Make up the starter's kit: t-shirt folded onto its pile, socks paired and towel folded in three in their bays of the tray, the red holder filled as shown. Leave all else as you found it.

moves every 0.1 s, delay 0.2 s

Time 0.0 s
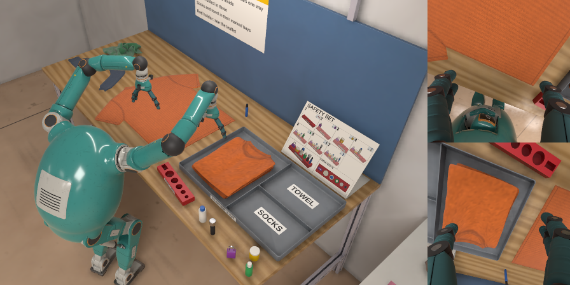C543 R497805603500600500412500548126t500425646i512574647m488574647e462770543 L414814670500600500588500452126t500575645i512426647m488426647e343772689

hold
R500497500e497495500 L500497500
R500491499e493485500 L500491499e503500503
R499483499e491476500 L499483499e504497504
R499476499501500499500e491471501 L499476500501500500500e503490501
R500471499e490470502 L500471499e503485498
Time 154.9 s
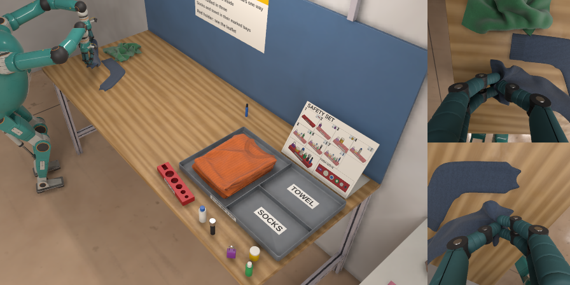C543 R312830798505600501473503404000t500494643i512506645m488506645e297775724 L297830868507600502563497422000t500505642i512494644m488493644e224780900

R521501496501499498500 L523501497501499497500
R520501496500499497500 L522501497501499496500
R519501496500500497500 L521501497501500496500
R518501497501500498500 L519501497502500497500
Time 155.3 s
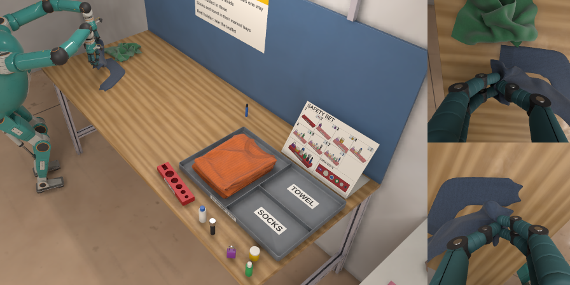C543 R321830796507600503474505404000t500494643i512506645m488506645e297776723 L307830867512599504563495423000t500505642i512494644m488493644e230780893

R517502496501500498500 L519501497502499497500
R516501496500499498500 L518500497501499496500
R516501497500499498500 L517501498501500496500
R515502498501500498500 L516501498501500497500
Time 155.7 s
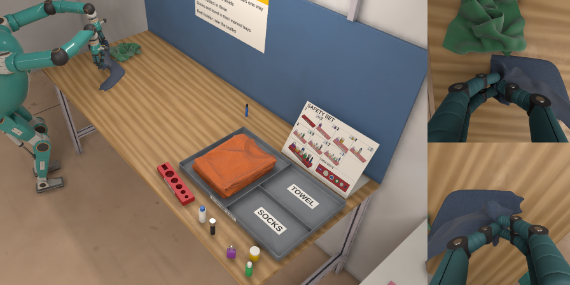C543 R329831795510599503474506404000t500494643i512506645m488506645e297777723 L316831865517598506564494423000t500505642i512494644m488493644e235781887

R514502498501500497500 L516502498501500497500
R513501498 L515502498501499497500
R512502498500499498500 L513501498501499497500
R511502498501499498500 L512501499501500497500
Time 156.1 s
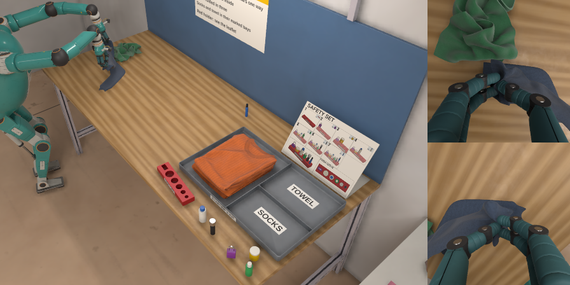C543 R336831794514599504475508403000t500494643i512506645m488506645e297778723 L323831864521597507564492423000t500505642i512494644m488493644e239782882

R510502498501500498500 L511502499501500497500
R509502499501500498500 L511502499501499496500
R508502500500499498500 L510502499501499496500
R508502499500499498500 L509502499501500497500
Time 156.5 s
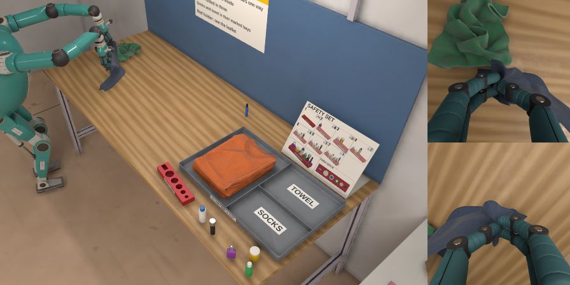C543 R340832793516599505476509403000t500494643i512506645m488506645e297778723 L329832864525596508564490424000t500505642i512494644m488493644e241782877

R507503499501500498500 L508502500501500497500
R506504500501500498500 L507502500501500497500
R505505501 L506504500501499497500
R504510500500500499500 L505506500501499497500
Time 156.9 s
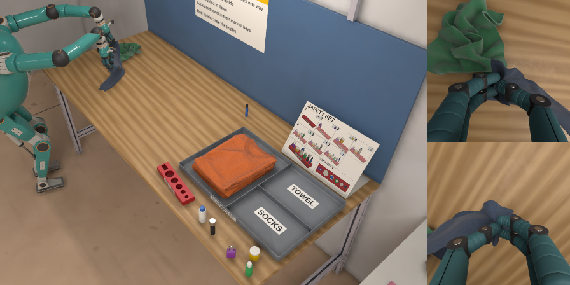C543 R344833793519598506477511403000t500494643i512506645m488506645e297779723 L333833864530595510564488424000t500505642i512494644m488493644e242783875

R503516500500500499500 L505510500
R502518501 L504516501501500499500
R500517500 L503520501
R495515499500500502500 L499518500499500501500
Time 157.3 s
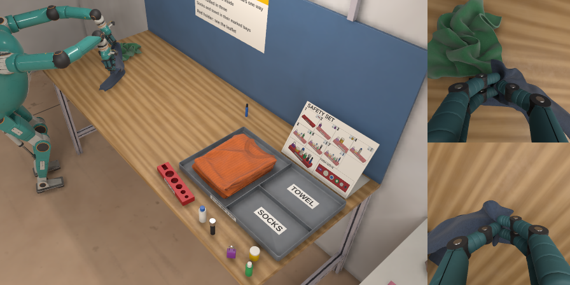C543 R345838793520598507477511403000t500494643i512506645m488506645e298781723 L335836864533594511564486424000t500505642i512494644m488493644e243785875

R490512499499500503500 L495514499498500504500
R487510498499500504500e500499499 L489511498498500506500
R485510498498500504500 L485511498498500507500
R486511498498500504500 L485512499497500507500
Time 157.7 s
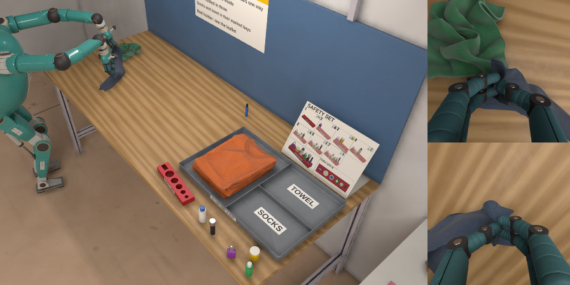C543 R343845793517598506477510403000t500494643i512506645m488506645e298784723 L334844863529595510564488424000t500505642i512494644m488493644e243789874

R488513499499500504500 L487513498497500507500
R489514498499500504500 L488514498498500507500
R490514498499500504500 L489514498498500507500
R491514499499500504500 L490515499498500507500
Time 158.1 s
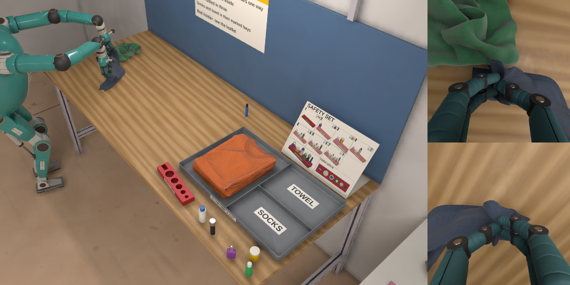C543 R337850792511599504477506403000t500494643i512506645m488506645e298785723 L327849863519598506565492425000t500505642i512494644m488493644e243791875

R491514499499500504500 L491515499498500506500
R492515499499500504500 L492516499498500506500
R494516499499500503500 L493516499498500506500
R495515499499500503500 L495516499498500506500
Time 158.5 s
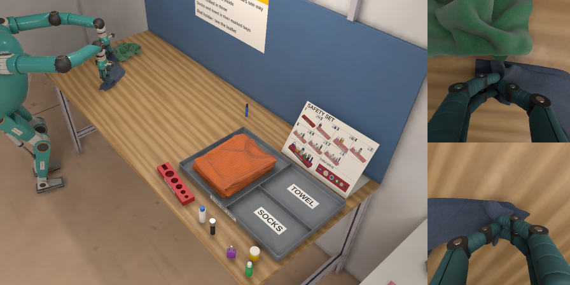C543 R333856791505600502476503403000t500494643i512506645m488506645e298788723 L323856862510599503566496425000t500505642i512494644m488493644e243794874

R496513499499500503500 L496514500498500505500
R497510500499500502500 L497511499499500503500
R498507500 L498508500500500502500
R499504500
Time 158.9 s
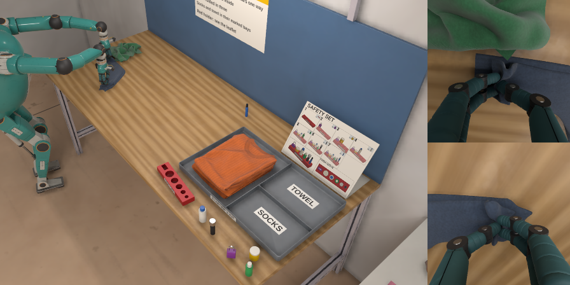C543 R330863791501600500476501403000t500494643i512506645m488506645e299791724 L320862862502600500566499425000t500505642i512494644m488493644e245798870

hold
hold
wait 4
L501500500
hold
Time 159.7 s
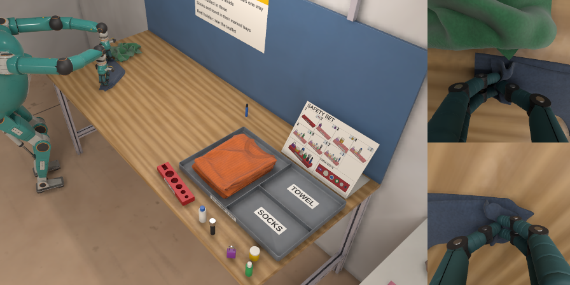C543 R330864791501600500476500403000t500494643i512506645m488506645e299792724 L320864862500600500566500425000t500505642i512494644m488493644e246799868

L500500499
hold
hold
R500501499t500514493i500488495m500488495 L499501501t500488494i500511495
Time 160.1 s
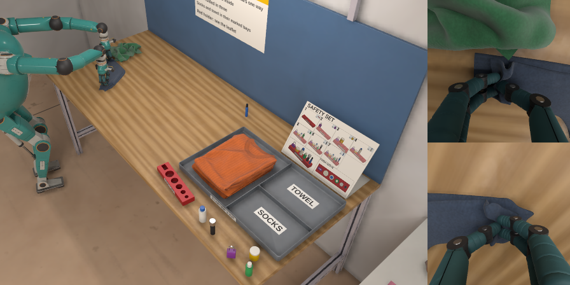C543 R330864791501600500476500403000t500494643i512506645m488506645e299792724 L320864861500600500566500425000t500505642i512494644m488493644e246799868

R500502498t500506497i500495498m500495498 L499502502t500495498i500504498m500505498
R500501497t500496501i500504501m500504501 L499501502t500505502i500496501m500496501
R499500497t500491503i500508502m500508502 L498500502t500511503i500491502m500491502
R499500498t500487503i500512502m500511502 L498500502t500514504i500489502m500489502
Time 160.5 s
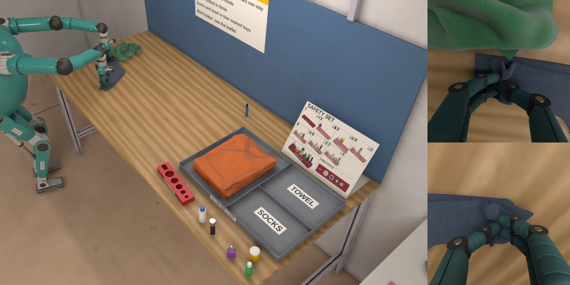C543 R330864791501600500476500403000t500494643i512506645m488507645e299792724 L320864862500600500566500425000t500505642i512494645m488493644e245799868

R499501498t500491502i500508501m500507501 L498501502t500510503i500492502m500493502
R500501498t500493500i500507500m500507500 L498500501t500507501i500494501m500494501
R500500497i500504500m500504500 L498500502t500504500i500496500m500496500
R499500497t500494500i500507500m500507500 Lt500504500i500496500m500496500
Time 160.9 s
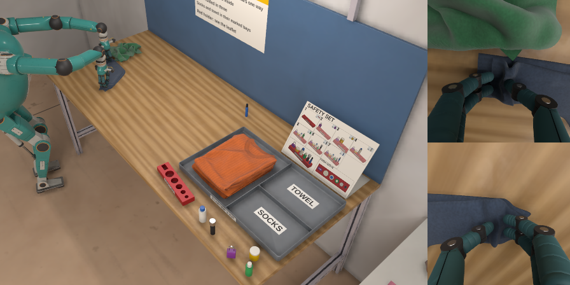C543 R330864789501600500476500403015t500483646i512515646m488515647e299792723 L319864863500600500566500425017t500518646i512484647m488484647e245799870

R499500498t500494500 L499500502t500503500m500497500
R500500498i500505500m500505500 L498500502t500504500i500496500m500496500
R500500498t500497500 L498500502
R499498498m500501500 L499496502m500498500
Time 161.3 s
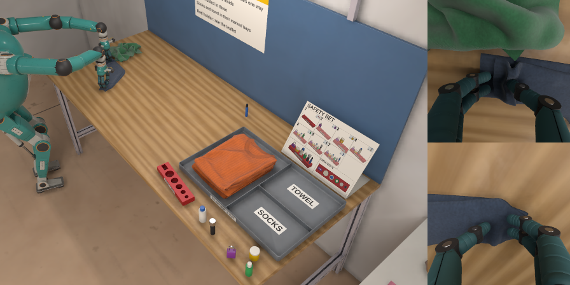C543 R330864788501600500476500403027t500477645i512521646m488521646e298792722 L319864864500600500566500425026t500522646i512480647m488479647e244799872

R499496498 L499491501
R500493499t500501500 L499485501
R500491499t500501500 L498481502
R500490499 L496478502
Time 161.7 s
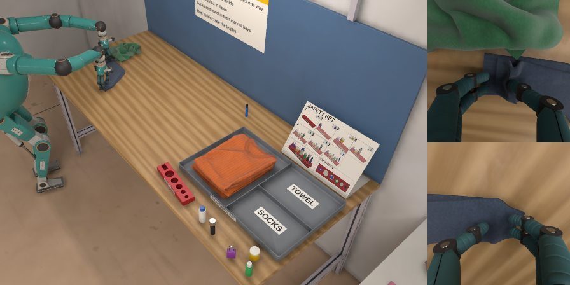C543 R329863787501600500476500403031t500475645i512523646m488523647e298792720 L318862864500600500566500425031t500524646i512477647m488477647e244798873

R499490498 L495478500
R499490498 L493479499
R500489498 L491480497
R500490499 L490481496
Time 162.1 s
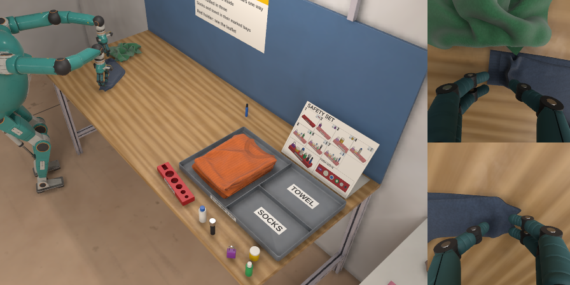C543 R329859787501600500476500403030t500476645i512523646m488523647e298790719 L316852865500600501566500425031t500524646i512477647m488477647e242793877

R500492499500500501500 L490484496
R500494499 L492488497
R500495499 L494492497
L497495498
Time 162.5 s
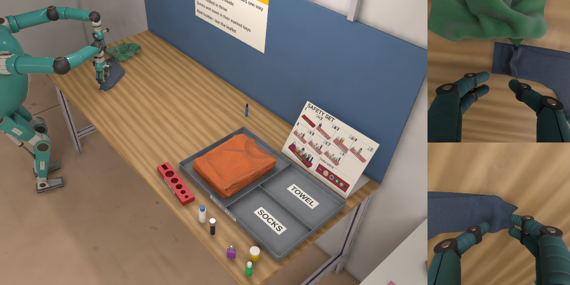C543 R329855786500600500476500403030t500476645i512523646m488523647e298788719 L312845863501600501566500425031t500524646i512477647m488477647e239789882

hold
L500500500
hold
hold
hold
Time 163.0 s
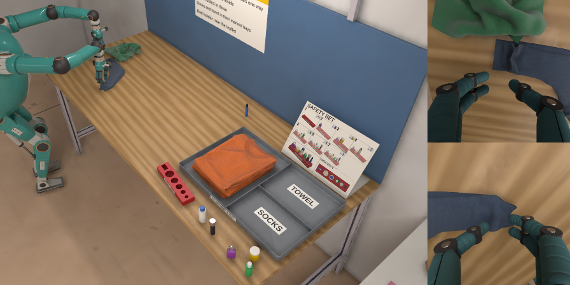C543 R329854786500600500476500403030t500476645i512523646m488523647e298787718 L311843863500600501566500425031t500524646i512477647m488477647e238788883

R500504501t500502500i500499500m500498500 L492498502
R500508501500501500500t500505499i500496499m500496499 L484495504i500499500m500499500
R499512501500503500500t500501500i500499500m500499500 L475492507499501500500
R499515501500503500500t500504499i500497499m500497499 L468490509t500501500m500498500
R499516501500503500500t500499500i500501500m500500501 L464488510500502501500
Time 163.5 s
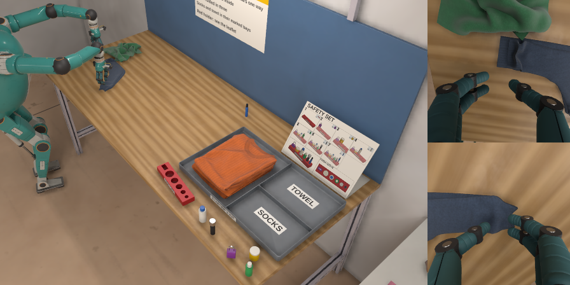C543 R329856786500600500475500403025t500479645i512521646m488521646e298788719 L306841864500600500566500425031t500525646i512477647m488477647e236787887

R499514502500503500500t500503500i500498500m500498500 L462488510500502501500t500502500i500499500
R500511501500502500500t500499501i500501501m500500501 L461488510m500499500
R500508500t500503499i500498500m500497499 L462488511499501500500i500498500m500499500e470489523
R500504500500501500500t500500501i500501500m500499500 L465488510499502501500
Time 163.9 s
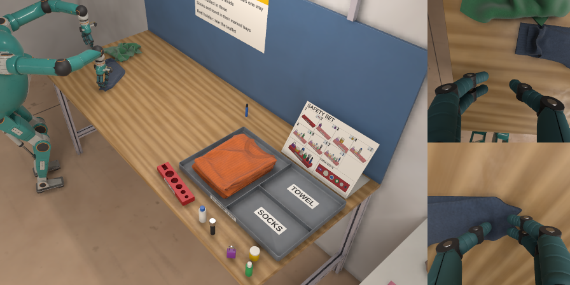C543 R329863787500600500471500404023t500480645i512521646m488520646e298791720 L290836868500600500564500423033t500526646i512476647m488475647e224784900

Rt500499500i500499500m500500501 L468489508
Rt500498501m500501501 L476492506500501501500
Rm500501500 L484495504
L492498502
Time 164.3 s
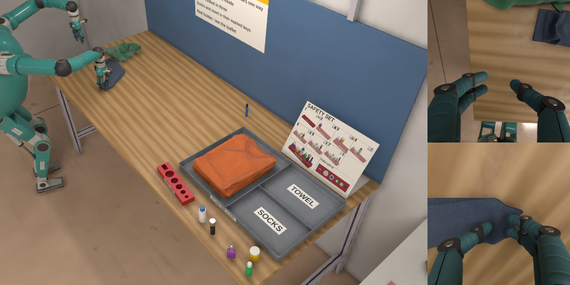C543 R329864787500600500470500405022t500480645i512520646m488519647e298792720 L275831873500600500563500422035t500527646i512474647m488475647e211780909

hold
hold
hold
R500502500
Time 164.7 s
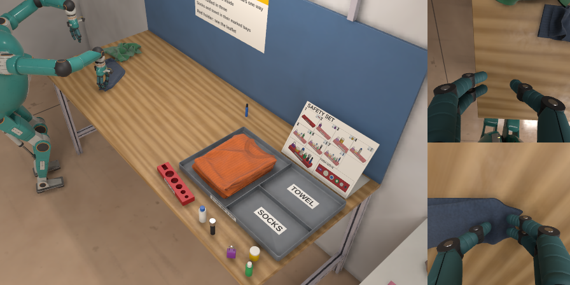C543 R329864787500600500470500405023t500480645i512520646m488520647e298792720 L272830873500600500562500422035t500527646i512474647m488475647e207779911

R500503500
R500503500
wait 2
R499503500
R499504500i500499501
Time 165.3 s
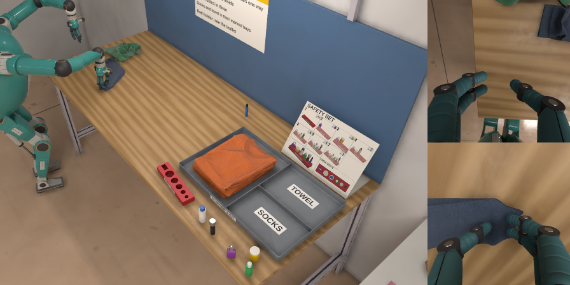C543 R329865787500600500470500405022t500480645i512520646m488520646e298793720 L272830873500600500562500422035t500527646i512474647m488475647e207779911

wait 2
R500504501t500500501
R500505501t500504499i500497499m500497499
R500505501t500509497i500493498m500492498
R500505502t500514494i500489496m500488496
Rt500515494i500488496m500487496
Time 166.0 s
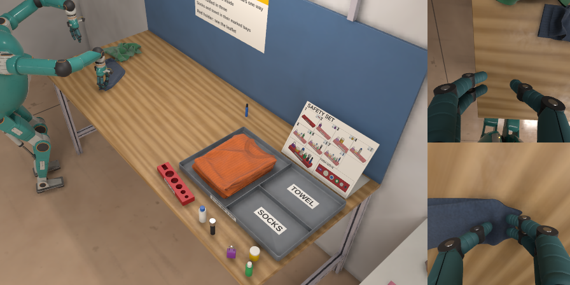C543 R329865787500600500470500405020t500482645i512518646m488519646e298793720 L272830873500600500562500422035t500527646i512474647m488475647e207779911

R501503501t500513494i500489496m500489496
R501501501t500509497m500492498
R501501501i500493498m500492498
R501501502t500508497
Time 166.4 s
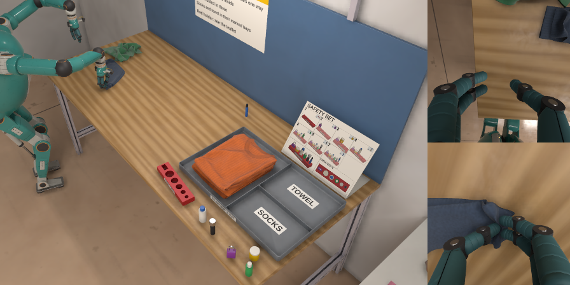C543 R329866788500600500470500405000t500494640i512508643m488509643e298793721 L272830873500600500562500422035t500527646i512474647m488475647e207779911

Rt500510495i500491497m500490496
R500502502t500511495i500490497
Rm500489496
R500502501t500512494i500490496
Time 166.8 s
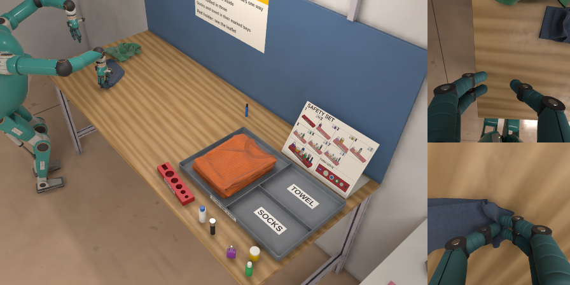C543 R329866789500600500470500405000t500494641i512508643m488509644e298793722 L272830873500600500562500422035t500527646i512474647m488475647e207779911

Ri500489495m500488495
Rt500513493
Rm500488495
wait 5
R500499501
R501496501
R501492502
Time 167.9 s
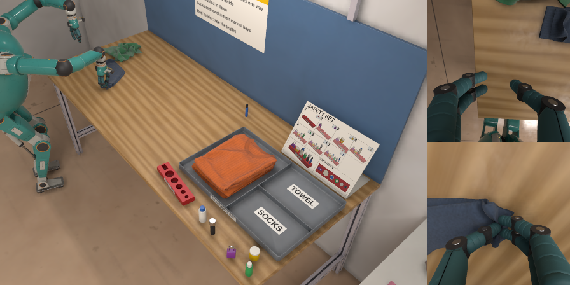C543 R329865789500600500470500405000t500495641i512507644m488508644e298793722 L272830873500600500562500422035t500527646i512474647m488475647e207779911

R501488503
R501487504i500488495
R502488505
R503488507
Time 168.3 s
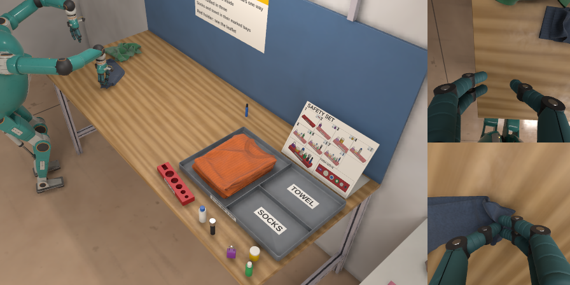C543 R330861790500600500470500405000t500495641i512507644m488508645e299792723 L272830873500600500562500422035t500527646i512474647m488475647e207779911

R503488509m500488495
R503490510
R504491511
R504493512t500514493
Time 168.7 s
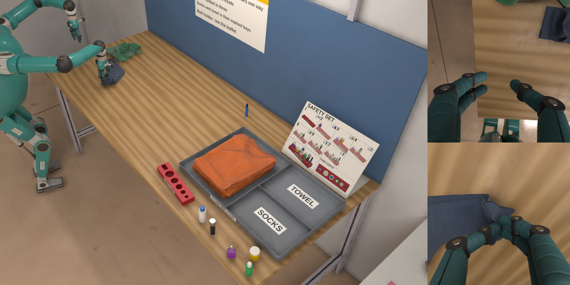C543 R331856794500600500470500405000t500495642i512507644m488508645e299790726 L272830873500600500562500422035t500527646i512474647m488475647e207779911

R504495513
R504497513
R504497513500500499500m500487494
R504498514
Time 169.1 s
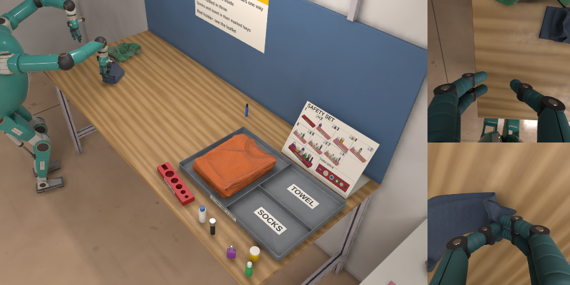C543 R332853799499600500470500405000t500495642i512507645m488508645e299789731 L272830873500600500562500422035t500527646i512474647m488475647e207779911

R505498514
R504500513
R504502513
R504504513
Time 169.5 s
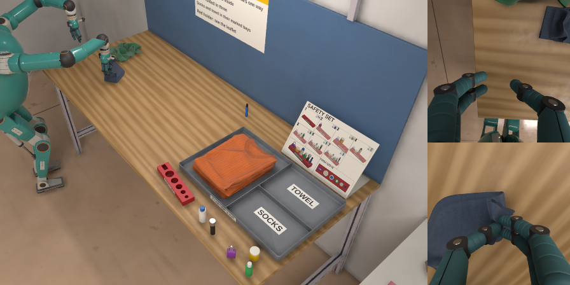C543 R334852805500600500470500405000t500495642i512507645m488508645e299789738 L272830873500600500562500422035t500527646i512474647m488475647e207779911

R504505512i500488494
R504507511
R503507510
R502507507
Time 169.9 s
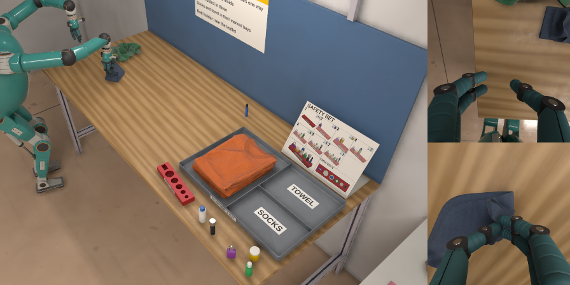C543 R336854810500600500469500405000t500495642i512507645m488508645e299791745 L272830873500600500562500422035t500527646i512474647m488475647e207779911

R501505505
hold
hold
R500500500
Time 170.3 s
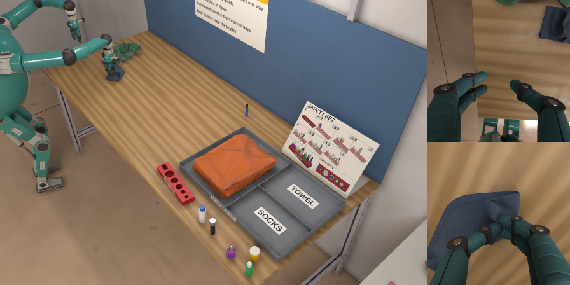C543 R337856813500600500470500405000t500495642i512507645m488508645e298793749 L272830873500600500562500422035t500527646i512474647m488475647e207779911

hold
Ri500488495
R501500501t500509496i500492497m500491496
R501500502t500497501i500502500m500501500
R501500503t500490503i500508502m500507502
R501500504t500489503i500508501m500508501
R502500505t500487503i500510502m500510502
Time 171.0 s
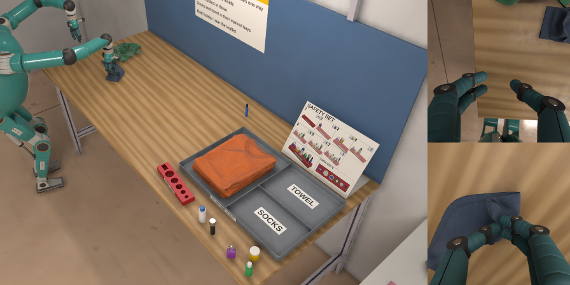C543 R337856814500600500470500405000t500494642i512507645m488508645e298793750 L272830873500600500562500422035t500527646i512474647m488475647e207779911

R502500507t500494501i500505501m500505501
R502500508t500494500i500506500m500506500
R503500508i500504500
R503500509t500495500i500505500m500505500
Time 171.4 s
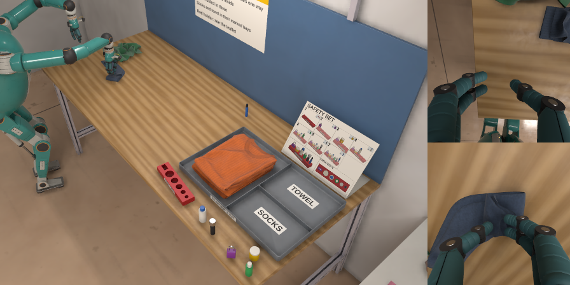C543 R338856816500600500470500405018t500481646i512517647m488517647e297793754 L272830873500600500562500422035t500527646i512474647m488475647e207779911

R503499509i500504500
R503498509t500496500i500505500m500504500
R503497509t500497500m500504500
R502493507t500497500i500503500
